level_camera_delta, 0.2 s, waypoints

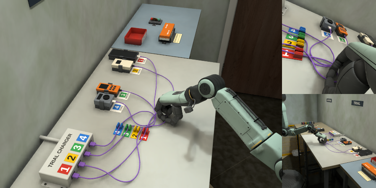R 101 767 794, -13 99 -4, -74 -7 67, 0, tips 22 47 129, 25 63 132, 8 53 86, -14 48 76. Base. Camera 1620, 0 62 78, 100 -1 0

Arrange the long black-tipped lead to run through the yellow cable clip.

R502491504500498500500t500505498i501495497m500500496r500500498 B500500500
